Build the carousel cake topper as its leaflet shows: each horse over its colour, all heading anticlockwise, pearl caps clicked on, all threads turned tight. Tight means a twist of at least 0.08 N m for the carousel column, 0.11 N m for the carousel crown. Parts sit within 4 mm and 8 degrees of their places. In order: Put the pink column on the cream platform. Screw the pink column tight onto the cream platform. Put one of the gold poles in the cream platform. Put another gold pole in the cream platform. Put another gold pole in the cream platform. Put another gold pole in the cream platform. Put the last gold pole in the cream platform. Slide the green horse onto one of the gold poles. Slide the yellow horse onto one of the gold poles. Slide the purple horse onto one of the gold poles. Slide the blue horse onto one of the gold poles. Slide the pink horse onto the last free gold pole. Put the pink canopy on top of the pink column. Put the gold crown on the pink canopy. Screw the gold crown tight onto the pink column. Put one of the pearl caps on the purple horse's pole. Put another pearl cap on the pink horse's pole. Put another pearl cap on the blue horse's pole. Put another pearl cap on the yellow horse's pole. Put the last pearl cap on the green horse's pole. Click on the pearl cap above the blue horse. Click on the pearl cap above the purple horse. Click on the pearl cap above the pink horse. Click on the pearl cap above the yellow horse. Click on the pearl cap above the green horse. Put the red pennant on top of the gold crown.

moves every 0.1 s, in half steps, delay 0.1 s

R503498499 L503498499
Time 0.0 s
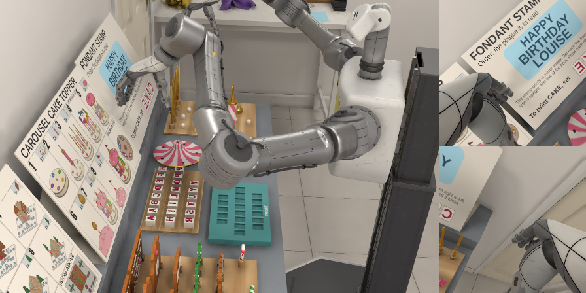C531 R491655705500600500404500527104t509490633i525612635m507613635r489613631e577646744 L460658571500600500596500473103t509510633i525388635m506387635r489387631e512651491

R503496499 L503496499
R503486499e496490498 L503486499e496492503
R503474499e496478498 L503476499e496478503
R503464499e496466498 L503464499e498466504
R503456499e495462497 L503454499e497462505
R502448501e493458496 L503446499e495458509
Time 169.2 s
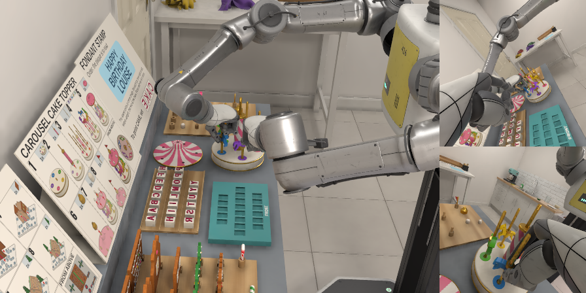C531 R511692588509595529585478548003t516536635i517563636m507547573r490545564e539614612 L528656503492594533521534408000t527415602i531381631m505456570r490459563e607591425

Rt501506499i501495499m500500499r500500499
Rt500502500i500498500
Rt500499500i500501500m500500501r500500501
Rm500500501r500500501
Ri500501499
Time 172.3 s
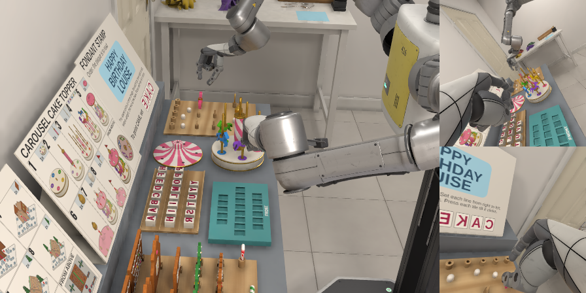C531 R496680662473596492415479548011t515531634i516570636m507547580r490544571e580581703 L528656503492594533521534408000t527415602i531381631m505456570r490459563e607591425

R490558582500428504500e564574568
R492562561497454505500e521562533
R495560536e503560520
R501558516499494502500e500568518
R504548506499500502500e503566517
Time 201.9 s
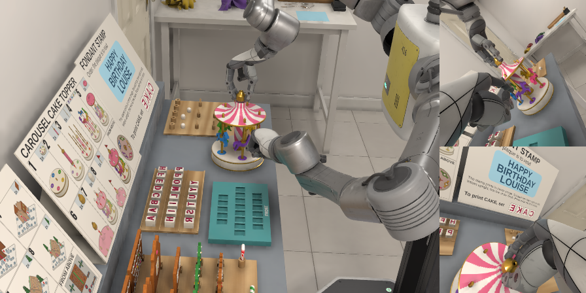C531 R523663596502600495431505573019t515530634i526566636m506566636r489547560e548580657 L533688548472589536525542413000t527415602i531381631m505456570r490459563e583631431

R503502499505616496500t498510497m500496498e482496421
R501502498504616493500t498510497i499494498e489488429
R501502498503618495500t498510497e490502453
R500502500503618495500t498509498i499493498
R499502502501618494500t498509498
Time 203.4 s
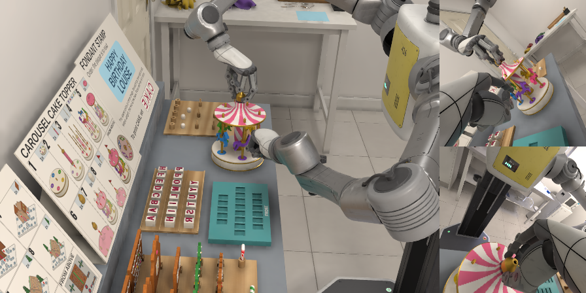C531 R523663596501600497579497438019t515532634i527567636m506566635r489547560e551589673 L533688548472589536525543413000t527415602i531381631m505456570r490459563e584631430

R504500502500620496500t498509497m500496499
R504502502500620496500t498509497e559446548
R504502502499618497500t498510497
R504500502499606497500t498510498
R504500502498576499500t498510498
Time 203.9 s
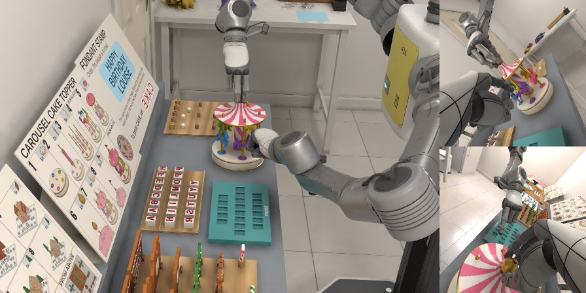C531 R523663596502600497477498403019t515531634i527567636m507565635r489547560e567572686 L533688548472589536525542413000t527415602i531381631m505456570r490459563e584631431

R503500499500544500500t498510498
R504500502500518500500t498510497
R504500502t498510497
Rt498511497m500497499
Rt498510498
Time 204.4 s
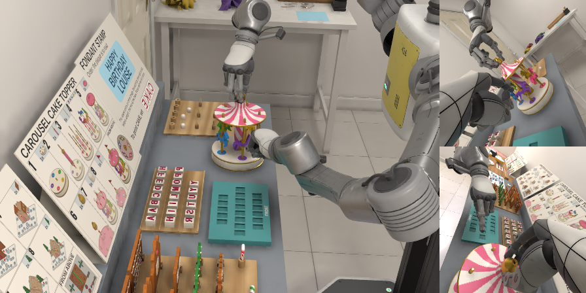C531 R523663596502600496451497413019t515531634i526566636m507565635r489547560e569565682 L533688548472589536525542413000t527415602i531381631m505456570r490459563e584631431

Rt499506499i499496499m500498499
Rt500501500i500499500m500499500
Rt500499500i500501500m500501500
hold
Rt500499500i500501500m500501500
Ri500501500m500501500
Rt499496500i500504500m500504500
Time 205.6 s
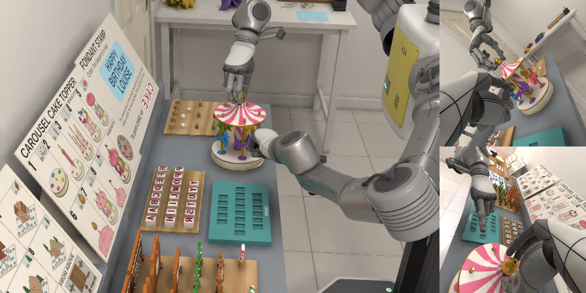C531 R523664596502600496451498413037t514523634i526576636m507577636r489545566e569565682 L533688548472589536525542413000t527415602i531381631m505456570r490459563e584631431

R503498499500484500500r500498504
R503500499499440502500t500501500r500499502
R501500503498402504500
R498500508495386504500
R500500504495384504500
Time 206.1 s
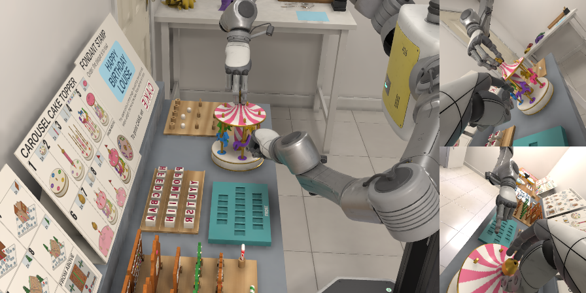C531 R523664596502600497506497400035t514525634i526576636m507577636r489543571e563583688 L533688548472589535525542413000t527415602i531381631m505456570r490459563e584631431

R503500499496384503500e436552441
R506498496498382504500
R505496496498382504500
R504498497500382504500
R502500501500382504500
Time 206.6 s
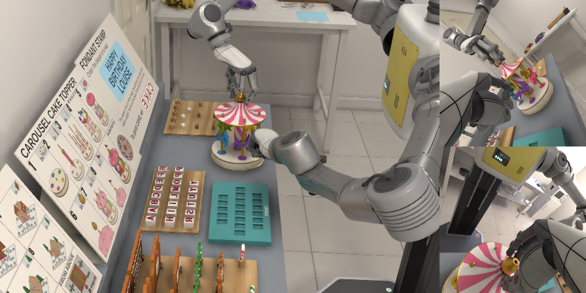C531 R523663596501600495589496454035t514525634i526576636m507577636r489543571e549592670 L533688548472589536525542413000t527415602i531381631m505456570r490459563e584631430

R504500502500382504500
R504498502502382505500e472488405
R504498500502382505500
R504496500502384505500
R504498500502384505500e500456435
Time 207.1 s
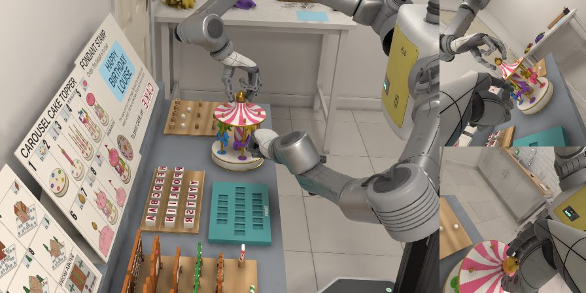C531 R523664596502600495590501544035t514525634i526576636m507577636r489543571e543590653 L533688548472589536525542413000t527415602i531381631m505456570r490459563e584631431

R502498501501382507500e509438442
R504498502499382506500
R503496504499382506500
R503496504499382506500e519456503
R501498503499382506500
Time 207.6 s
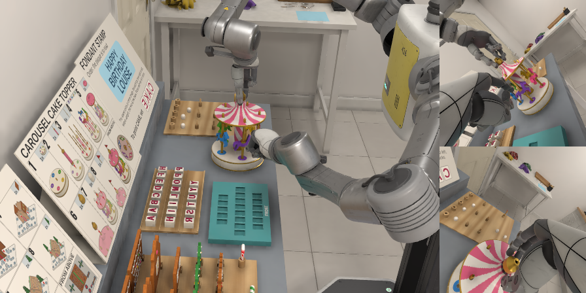C531 R523664595503600495498505600035t514525634i526576636m507577636r489543571e547576645 L533688548472589536525543413000t527415602i531381631m505456570r490459563e584631431

R504498502499382506500
R504496502499382506500e523484561
R503496504497382505500
R503498504496384507500
R503498504496384507500e540498601
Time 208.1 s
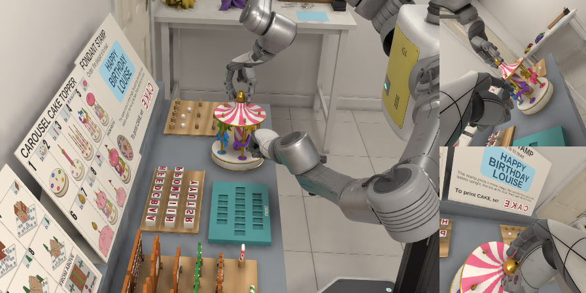C531 R523664596503600496413504549035t514525634i526576636m507577636r489543571e553571661 L533688548472589536525543413000t527415602i531381631m505456570r490459563e583631431

R504498502496382507500
R505498503495384504500
R505498503495390504500e549524597
R503496504495400504500
R504494502499424506500
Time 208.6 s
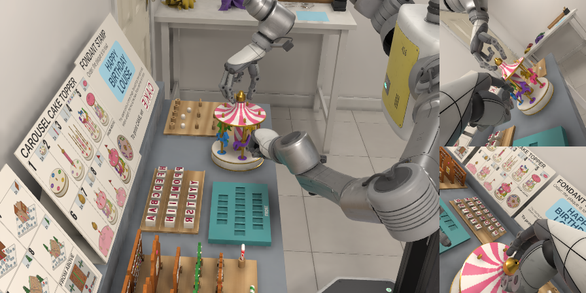C531 R523664596503600498411501455035t514525634i526576636m507577636r489543571e564575684 L533688548472589536525542413000t527415602i531381631m505456570r490459563e584631430

R503492499504452506500
R504494497503476504500
R503496499
hold
hold
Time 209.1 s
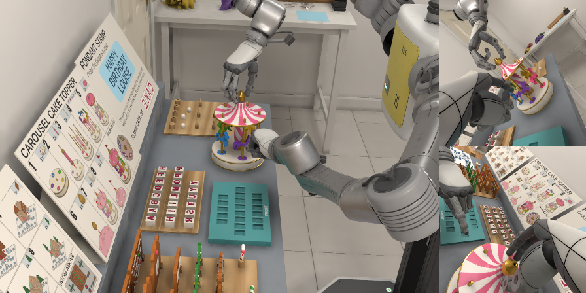C531 R523663595500600500423500436035t514525634i526576636m507577636r489543571e566576687 L533688548472589536525543413000t527415602i531381631m505456570r490459563e584631431

hold
hold
R504500500
R506500501
hold
hold
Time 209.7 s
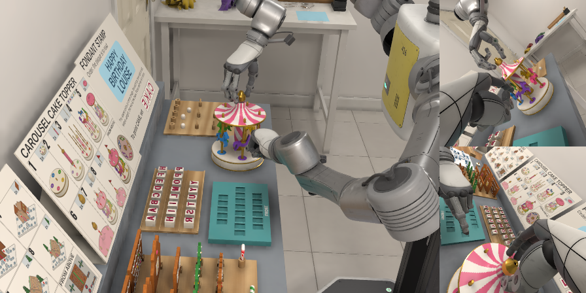C531 R523663596500600500423500436035t514525634i526576636m507577636r489543571e566576688 L533688548472589536525542413000t527415602i531381631m505456570r490459563e584631431

hold
Rt501503500i500494499m500496499
Rt501505500i500493499m500494499
Rm500495500
Rt501504500i500496500m500496500
Rt501504500i500496500m500496500
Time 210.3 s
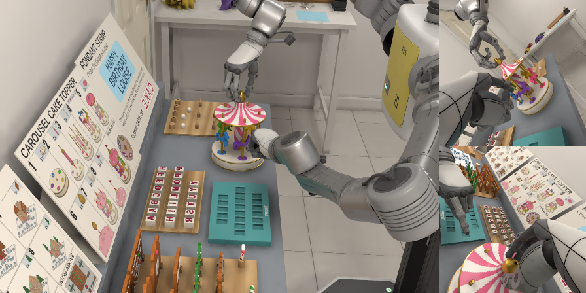C531 R523663596500600500423500436023t515530634i526569635m507570635r489543571e566576688 L533688548472589536525542413000t527415602i531381631m505456570r490459563e584631431

Ri500496500m500495500
Rt500499500i500498500m501500500
Rt500504499m500498499
Rt501509498i499498499m500497498r500500497
Rt501511497i499497499m499495498
R504500502501520498500t501511497i499495498m500494498r500500497
R504500502503556499500t501510498i499495499r500500497e479490467
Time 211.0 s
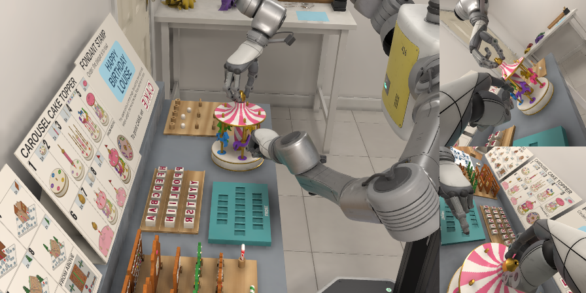C531 R523663596501600500420500440020t516533634i526567635m507570635r489543568e566575687 L533688548472589536525542413000t527415602i531381631m505456570r490459563e584631431

R502498501502588501500t500509498r500500497
R503498499501606503500t500508498r500500497
R502498501501614503500t500509498r500501497e444482393
R502498501502618501500
R504498502503618499500t500509497r500501497
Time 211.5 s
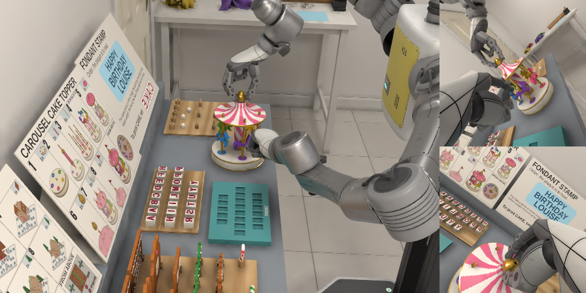C531 R523663596500600499403500525020t515532634i525567635m507569635r489544563e555572667 L533688548472589536525542413000t527415602i531381631m505456570r490459563e584631431

R504498502503618499500t501510497e456508392
R505498503503616499500t501509497r500501498
R505498503503616499500t501510497
R505500503503618499500t501509498r500502499e473530435
R505500503503618499500e482520444
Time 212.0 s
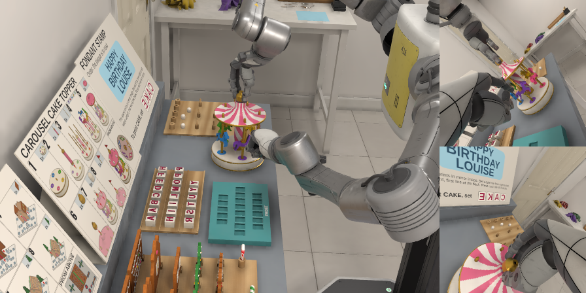C531 R523663596500600500473500596020t516532634i526567636m507569635r489546561e547576646 L533688548472589536525542413000t527415602i531381631m505456570r490459563e583631431

R506498501501616498500t500510498m499495498e490510454
R506498501500616500500
R505498503500614500500t501510497
R504500502498616499500t500509497e488540523
R504500502497616501500t500509497
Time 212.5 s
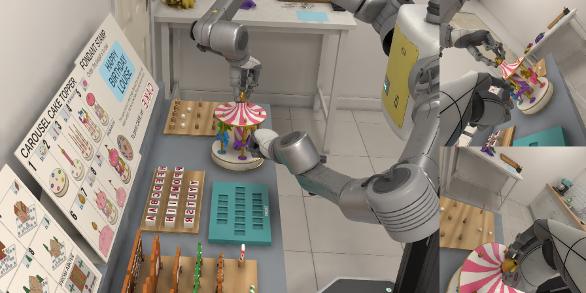C531 R523663596500600501561499580020t516532634i526567636m507569635r489547560e545580641 L533688548472589536525542413000t527415602i531381631m505456570r490459563e584631431

R504498502497616501500t500510498
R506498501497614501500t500510498
R504498500498616499500t500510498
R504498500498616499500t500510498
R504500502497616501500t500510498m500496499
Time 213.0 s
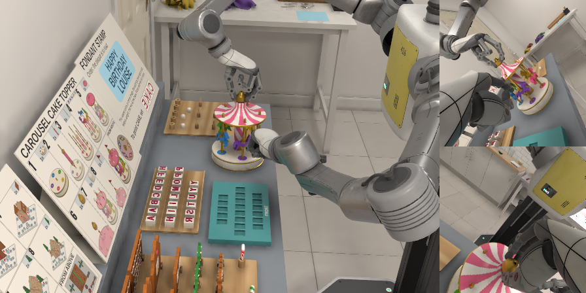C531 R523663596500600501598500478020t515531634i525566635m506568635r489547560e546587660 L533688548472589536525542413000t527415602i531381631m505456570r490459563e584631430

R504500502497616501500t500510498
R504498500497616501500t500510497
R503498499497616501500t500511497i500497499
R502498501497616501500t500511497
R502498501497616501500t500511497
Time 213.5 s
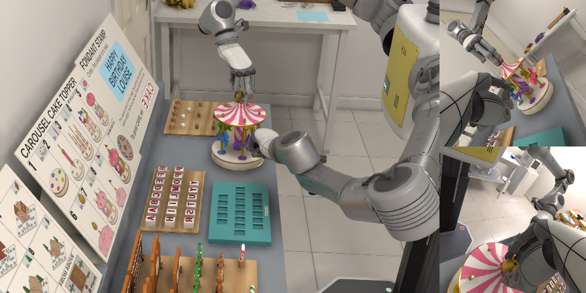C531 R523663596500600501541501409020t515531634i526566635m507568635r489547560e556584679 L533688548472589536525542413000t527415602i531381631m505456570r490459563e584631430

R504498500498616504500t500511497e553422516
R504498500498608504500t500510498
R504498500499580502500t500510498
R503498499501548503500t500510498
R502498501501520503500t500510497
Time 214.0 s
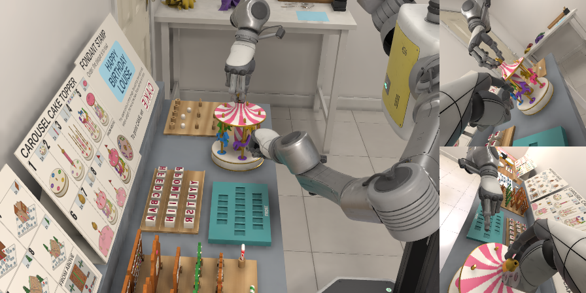C531 R523663596501600499456500410020t515532634i526566635m507569635r489547560e568565681 L533688548472589536525542413000t527415602i531381631m505456570r490459563e584631430

Rt500511497
Rt500511497
Rt500510497
Rt500507498i499497499m500497499
Rt500502500i500499500m500499500
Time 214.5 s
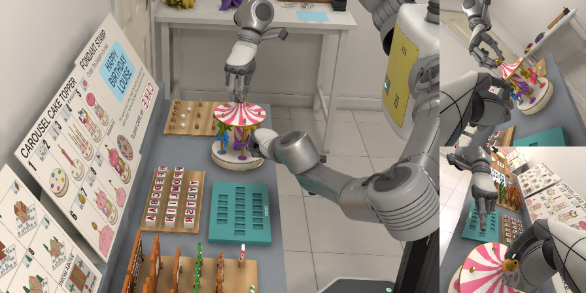C531 R523663596500600499451499413020t515532634i526567635m507569635r489547560e569561678 L533688548472589536525542413000t527415602i531381631m505456570r490459563e584631431

Rt500499500i500501500m500501500
hold
Ri500501500m500501500
Rt500499500i500501500m500501500
Rt500497500i500504500m500503500
Rt499493500i500508500m500506500r500498504
Rt499495500r500499505
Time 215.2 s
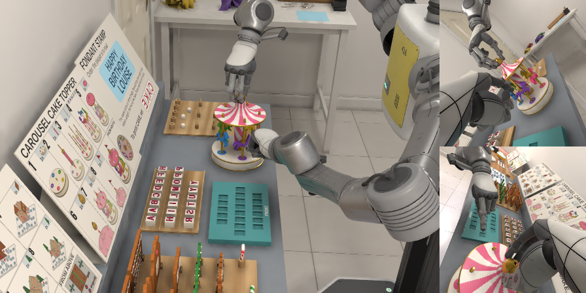C531 R523663596500600500451500413027t515528634i526570635m507572636r489547560e569561678 L533688548472589536525542413000t527415602i531381631m505456570r490459563e584631431

Rt500498500r500499506
Rr500499506
Rr500499505
R504500500500490500500r500498504 L504502505
R504500500501450498500 L507518517498496495500
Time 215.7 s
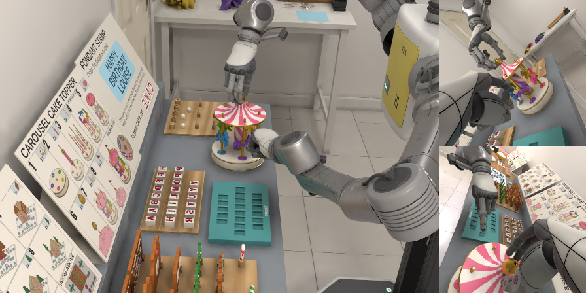C531 R523663595500600500453500412035t514525634i526576635m507576636r489544570e569561679 L533688548472589536525542413000t527415602i531381631m505456570r490459563e584631431

R501500503501410498500 L508536529498492490500
R496500507500388500500 L507546539497490487500
R499500506498382499500 L508548542497490487500
R502498501498382499500e439562453 L511548539498488486500
R504496497499382497500 L513548536498488486500
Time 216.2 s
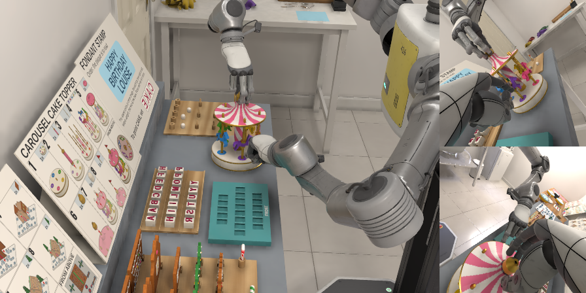C531 R523664596499600500542501409035t514525634i526576635m507576636r489543571e558584682 L535699557479592532536538415000t527415602i531381631m505456570r490459563e577642437

R505496496501382498500 L512546533499490488500
R504498497501382498500 L509542531497492492500
R503498499503382499500 L504532522498496495500
R502498501503382499500e460502397 L500524513
R503498499502382501500 L498518508
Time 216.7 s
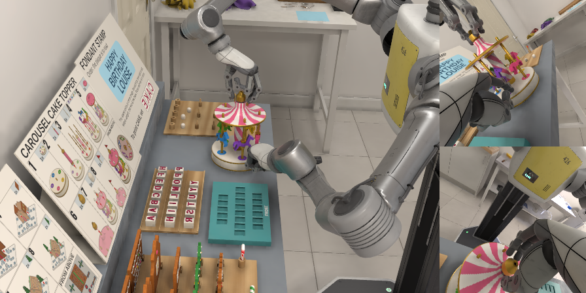C531 R523663596500600499600500490035t514525634i526576635m507576636r489543571e546589660 L536710564485594530544534417000t527415602i531381631m505456570r490459563e573652444

R504498497502382501500 L499516506
R504498500504382502500
R502498501504384502500e497470431
R501498503504382502500e509444437 L500506504i500503501
R501498503504382502500e516438450
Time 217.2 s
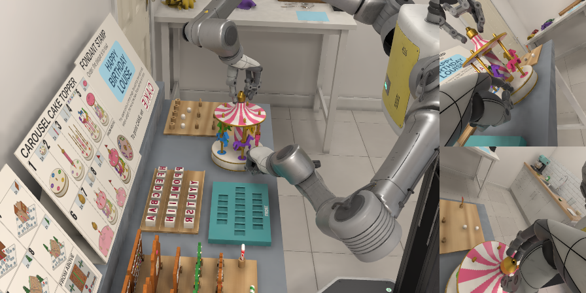C531 R523664595500600499559501580035t514525634i526576635m507576636r489543571e544582643 L536711564484594532543535417000t527415602i531379630m505456570r490459563e574655444

R503496504504382502500
R503496504502382501500 Li499504501
R500496504502382501500e520460513 Li499504502
R503498504502382501500 Li499505502
R504496502502382501500e520476553
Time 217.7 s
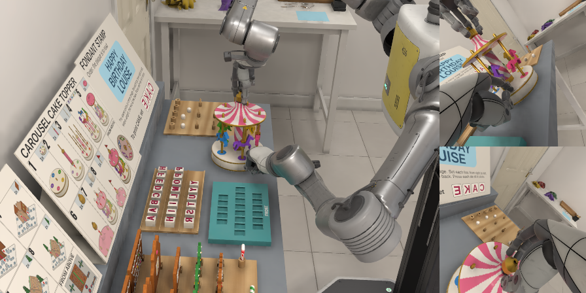C531 R523663596500600500461500592035t514525634i526576635m507576636r489543571e549570644 L535711564484593532543536417000t527415602i531380630m505456570r490459563e574655444

R504498502500384500500
R501498503500384500500
R503498504499382502500 Li500505502
R503498504499382502500e545502610
R503498504497384501500
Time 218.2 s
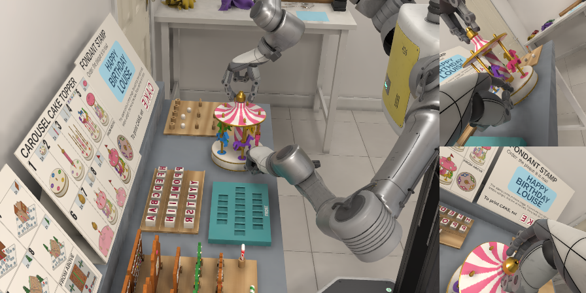C531 R523663595500600501403500524035t514525634i526576635m507576636r489543571e555568661 L535711564484593532543536417000t527415602i531380630m505456570r490459563e574655444

R503498504498386499500
R503498504498392499500e546522591 Li500506502
R500498504497418501500
R499496502495448502500 Li500506503
R500498500496474500500
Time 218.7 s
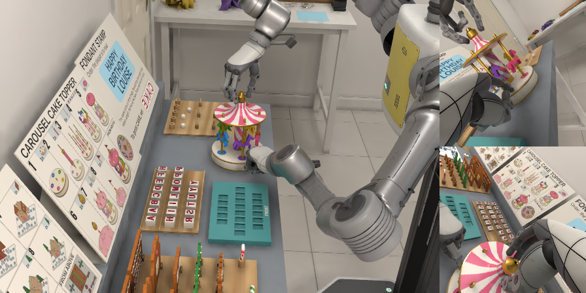C531 R523663596500600502419501442035t514525634i526576635m507576636r489543571e565572683 L535711565484593532543536417000t527415602i531381631m505456570r490459563e574655444

hold
R501498503 Li500505502
hold
Li499506502
Rt500502500i499498500m500498500
